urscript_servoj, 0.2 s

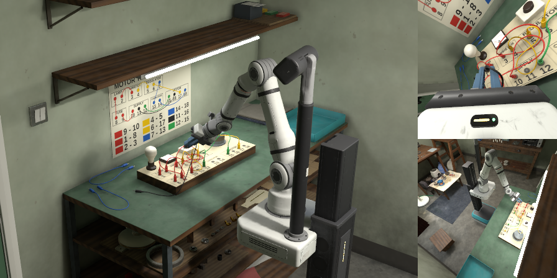R joints 16 19 127 -59 -25 88, 620 -72 191, 76 16 -63, -33 -74 -59, 12. Torso joints 522. Base. Camera -1008 1899 1337, 56 -73 -40, -79 -61 1
servoj([0.2714, 0.3343, 2.2118, -1.0359, -0.4338, 1.5332])
rq_move(228)
set_torso([0.522])
set_base([0.000, 0.000, 0.0000])

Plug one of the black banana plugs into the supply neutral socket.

servoj([0.3235, 0.3194, 2.1656, -1.4438, -0.3680, 1.4910])
rq_move(255)
set_base([0.000, 0.000, 0.0002])
